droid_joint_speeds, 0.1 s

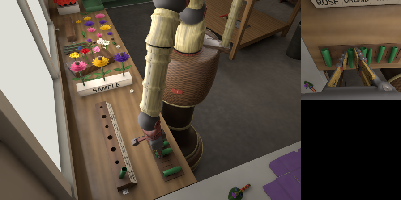R joints 5 38 37 86 16 26 -148, 545 -5 891, -11 13 -99, -79 -62 0, 23. Torso joints 419. Base. Camera 1019 100 1772, -65 -20 -73, -30 96 0

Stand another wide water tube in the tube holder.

[-0.17, -0.45, -0.03, 0.44, -0.98, -0.44, 1.22, 0.86, 0.000, 0.000, 0.000, 0.00]
